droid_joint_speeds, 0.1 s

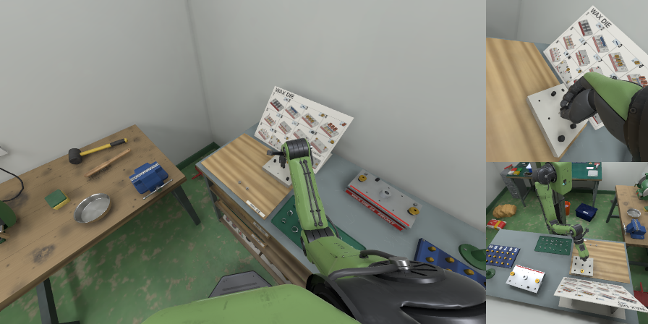R joints 20 13 105 -89 21, 563 -262 106, 0 0 -100, 93 -37 0, 4, tips 15 38 124, 24 57 125, 6 57 125, -10 42 56. Torso joints 775. Base. Camera 126 -11 675, 63 -10 -77, -15 -99 0

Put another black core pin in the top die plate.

[0.14, 0.21, -0.22, 0.00, 0.32, 1.00, 0.000, 0.000, 0.000, 0.000, 0.000, 0.000, 0.000, 0.000, 0.000, 0.000, 0.000, 0.000, 0.000, 0.000, 0.000, 0.00]
